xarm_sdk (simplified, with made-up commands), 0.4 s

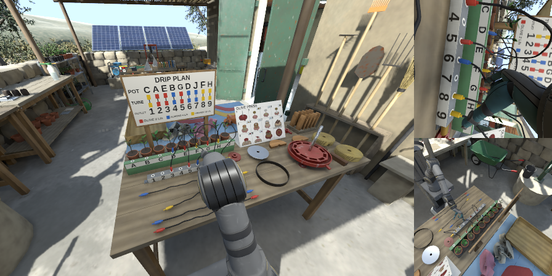R 604 -102 957, 46 -61 -65, 86 49 15, 61, tips 13 -11 103, 13 89 104, 5 37 62. Base. Head -20 34. Camera 23 129 1513, 78 -28 -57, -34 -94 0
arm.set_servo_cartesian([604.2, -101.8, 957.4, 167.3, 48.5, 110.2])
arm.set_gripper_position(644)
arm.move_thumb(12.8, -10.7, 103.2)
arm.move_index(13.2, 89.3, 103.7)
arm.move_middle(5.0, 36.6, 62.2)
base.move(0.0, 0.0, 0.0)
head.move(-19.8, 34.5)

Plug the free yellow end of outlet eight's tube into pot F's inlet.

arm.set_servo_cartesian([600.1, -94.1, 965.0, 167.5, 48.5, 110.3])
arm.move_index(13.0, 91.6, 102.5)
arm.move_middle(4.9, 36.6, 61.4)
